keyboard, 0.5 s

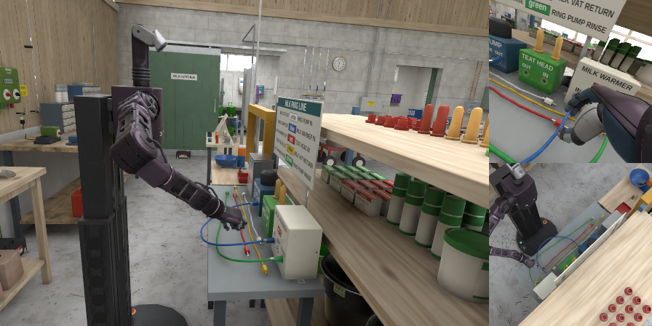R -12 471 939, 9 91 41, 98 -15 13, 28, tips 12 19 104, 20 59 105, 5 60 105, -9 34 56, -18 33 50. Base. Camera 1431, 1 24 97, 100 -6 0

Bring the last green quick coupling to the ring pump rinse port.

> a8 r1 w10 i4 e6 j3 x1
